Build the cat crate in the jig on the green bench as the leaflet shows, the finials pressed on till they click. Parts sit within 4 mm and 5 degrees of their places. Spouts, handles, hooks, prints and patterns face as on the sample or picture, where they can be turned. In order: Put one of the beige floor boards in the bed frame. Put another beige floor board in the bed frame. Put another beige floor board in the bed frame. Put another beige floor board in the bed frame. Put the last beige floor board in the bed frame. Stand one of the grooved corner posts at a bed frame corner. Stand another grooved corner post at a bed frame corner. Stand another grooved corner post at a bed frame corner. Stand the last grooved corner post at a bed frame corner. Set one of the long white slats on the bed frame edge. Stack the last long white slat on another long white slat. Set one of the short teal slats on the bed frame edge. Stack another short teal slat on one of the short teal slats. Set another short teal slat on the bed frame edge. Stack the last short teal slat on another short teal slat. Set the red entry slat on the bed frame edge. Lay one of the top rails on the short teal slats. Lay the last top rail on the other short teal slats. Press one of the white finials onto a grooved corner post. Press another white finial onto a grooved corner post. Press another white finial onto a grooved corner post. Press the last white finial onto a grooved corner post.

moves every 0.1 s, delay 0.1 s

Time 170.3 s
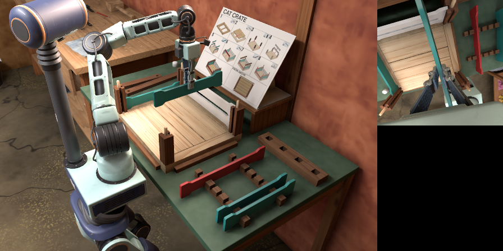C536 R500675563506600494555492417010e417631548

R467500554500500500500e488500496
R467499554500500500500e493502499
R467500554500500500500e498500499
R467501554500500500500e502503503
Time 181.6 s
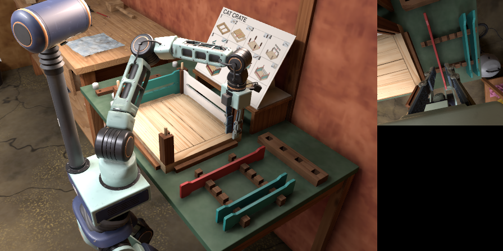C536 R544692496500600498556499417029e466629536

R533550449e550515481
R529550454e547519481
R525550460e541521483
R517546474500501498500e530522490
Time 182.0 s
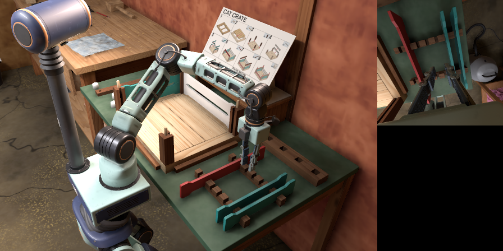C536 R558713475500600498556499417029e489635528

R509539487e523538507
R504534496499500498500e517549518
R501530499e512548518
R499525498e510547514
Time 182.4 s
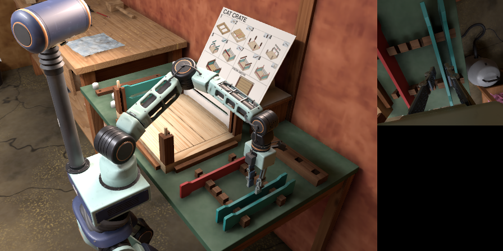C536 R563730467501600498556498417029e500651528

R500515499e505524506
R500508501e500500500
R500502501500500500500e498491498
hold
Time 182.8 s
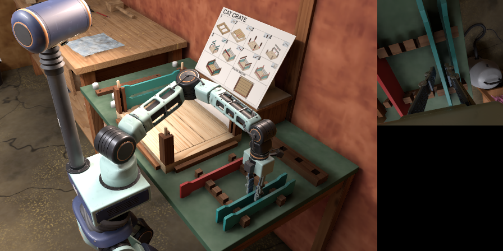C536 R563738467502600498556497417029e503661531

hold
hold
hold
hold
R500501500500500500471e501506502
